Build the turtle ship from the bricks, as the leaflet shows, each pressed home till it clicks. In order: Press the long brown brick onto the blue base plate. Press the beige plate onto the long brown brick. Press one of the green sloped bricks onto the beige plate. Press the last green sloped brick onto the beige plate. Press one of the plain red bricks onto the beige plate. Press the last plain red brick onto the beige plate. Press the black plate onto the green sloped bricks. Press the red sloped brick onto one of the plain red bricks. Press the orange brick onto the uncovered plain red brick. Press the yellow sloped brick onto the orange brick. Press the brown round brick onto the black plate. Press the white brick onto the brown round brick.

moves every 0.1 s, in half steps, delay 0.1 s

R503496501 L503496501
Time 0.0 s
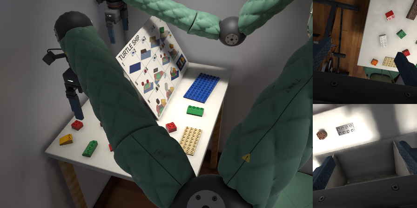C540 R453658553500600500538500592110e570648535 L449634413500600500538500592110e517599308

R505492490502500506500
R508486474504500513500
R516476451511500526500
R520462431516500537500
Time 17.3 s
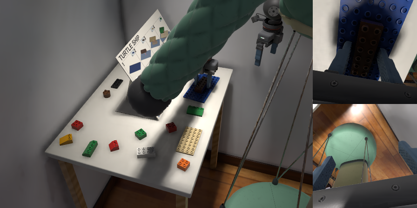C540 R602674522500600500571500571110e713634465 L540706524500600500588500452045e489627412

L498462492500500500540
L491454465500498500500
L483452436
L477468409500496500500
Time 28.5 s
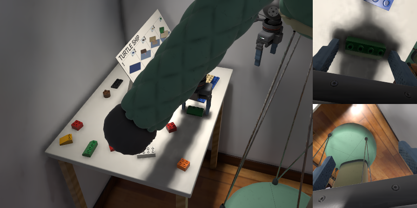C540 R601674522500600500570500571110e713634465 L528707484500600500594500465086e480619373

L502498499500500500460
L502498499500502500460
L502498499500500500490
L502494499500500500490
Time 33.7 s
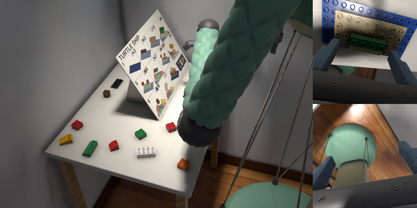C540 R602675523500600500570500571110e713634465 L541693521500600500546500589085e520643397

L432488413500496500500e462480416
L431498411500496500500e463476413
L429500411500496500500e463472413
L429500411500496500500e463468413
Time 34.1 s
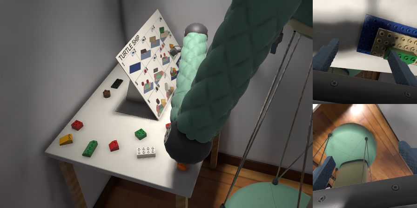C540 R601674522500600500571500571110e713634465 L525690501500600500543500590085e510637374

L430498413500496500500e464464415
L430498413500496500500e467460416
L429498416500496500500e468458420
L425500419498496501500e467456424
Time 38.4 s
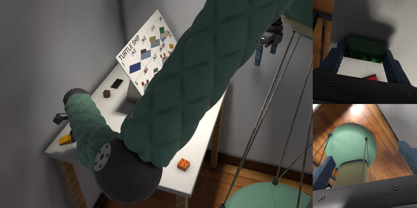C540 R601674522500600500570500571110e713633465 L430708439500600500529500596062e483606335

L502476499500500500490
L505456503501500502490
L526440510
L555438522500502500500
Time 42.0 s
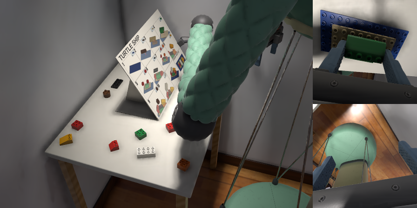C540 R602675523500600500571500571110e713634465 L536692527500600500547500588062e518642402

L499498496
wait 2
L499498498
L499504498
L499512496
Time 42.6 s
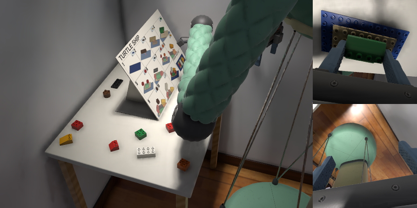C540 R601675523500600500570500571110e713634465 L536693526500600500547500588062e518642402

L499520496
L499524498
L501522497
L501512496
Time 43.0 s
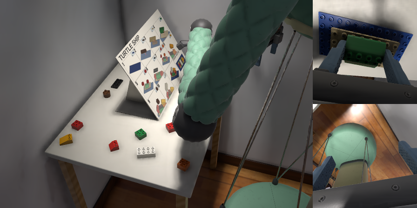C540 R601675522500600500570500571110e713634465 L536698526500600500547500588062e519643402

L501504497
L502500499
hold
hold
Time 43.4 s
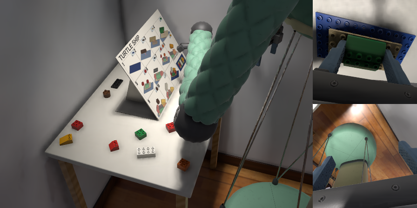C540 R601675522500600500570500571110e713634465 L536699526500600500547500588062e519643402

L499504496
L499512496
L499520498
L499528498
L499530498
hold
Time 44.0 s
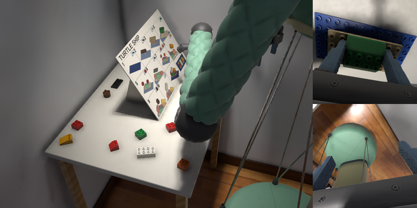C540 R602674522500600500570500571110e712634465 L536700526500600500547500588063e519643402

hold
L501516496
L501504496e493498498
L501500496
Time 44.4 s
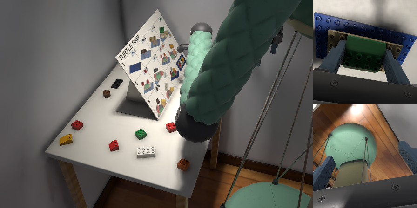C540 R601675523500600500570500571110e712634465 L536700526500600500547500588062e519643402

L501498497500500500515
L501496496
hold
hold
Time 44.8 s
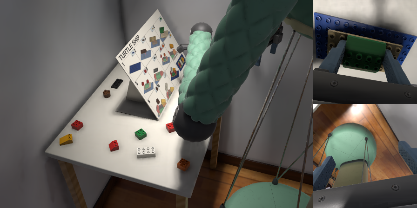C540 R601675523500600500571500571110e713634465 L536700526500600500547500588075e518643402

L499494498
L499478498
L498460492500502500476
L483454466500510500500
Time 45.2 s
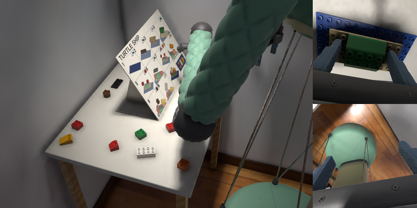C540 R601675523500600500570500571110e713634465 L536697526500600500547500588077e518642401

L466460435500520500500
L455480412500526500500
L450496398500530500500e434468408
L450504396500532500500e433460404
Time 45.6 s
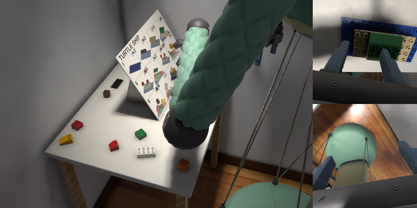C540 R601675522500600500570500571110e713634465 L529691512500600500560500580053e506637385

L450504396500532500500e438454405
L451504400500530500500e443450407
L450504396500530500500
L450502398499530498500
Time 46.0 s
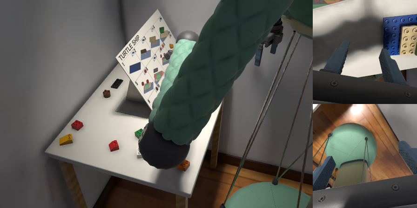C540 R601674522500600500571500571110e713634465 L519692493500600500575500566053e497630369

L451502402498530501500
L451504400498530501500
L453506406500530500500
L468514433500522500500
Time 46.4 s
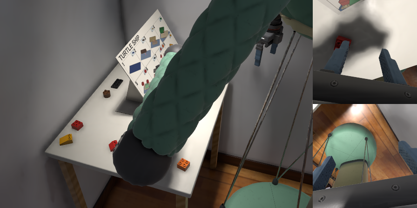C540 R601674522500600500570500571110e713634465 L507693468500600500589500545053e484612345

L484524463500512500500
L496518487
L499504496
L502498499
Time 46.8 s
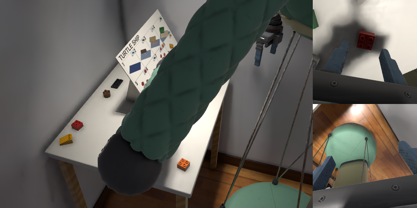C540 R601674522500600500571500571110e713634465 L503697461500600500593500538053e483610342

hold
hold
hold
L504496501
hold
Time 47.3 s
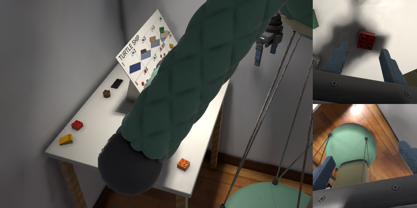C540 R601674522500600500570500571110e712634465 L503697461500600500593500538053e483610342

hold
L503498501
hold
hold
L503508501
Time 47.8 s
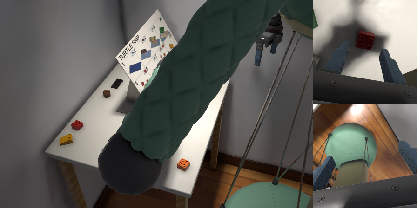C540 R601674522500600500570500571110e712634465 L503697461500600500593500538053e483610342

L503522501
L504536501
L503540501
L503536501
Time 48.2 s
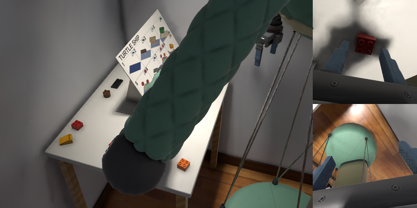C540 R601674522500600500570500571110e712634465 L504703462500600500593500538053e484611343

L502524499500500500460
L502512499500500500460
L501502502500500500460
L503496501500500500460
